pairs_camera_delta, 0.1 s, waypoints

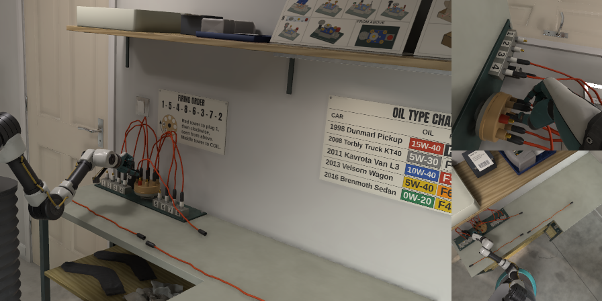R -401 97 2209, 72 44 53, -42 -33 84, 13, tips 15 28 125, 15 67 126, 6 44 71, -10 41 64, -22 40 57. Base. Camera 1595, 6 -97 -25

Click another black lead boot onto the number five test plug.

position x=-19 y=-10 z=-14 rotation rx=+0.0 ry=+0.0 rz=+0.0 grip=+2 thumb thumb_x=-1 thumb_y=+0 thumb_z=-1 index index_x=+0 index_y=+0 index_z=+0 middle middle_x=+0 middle_y=+0 middle_z=+1 ring ring_x=+0 ring_y=+0 ring_z=+2 little little_x=+0 little_y=+0 little_z=+2 | base forward=+0 left=+0 turn_left=+0.0
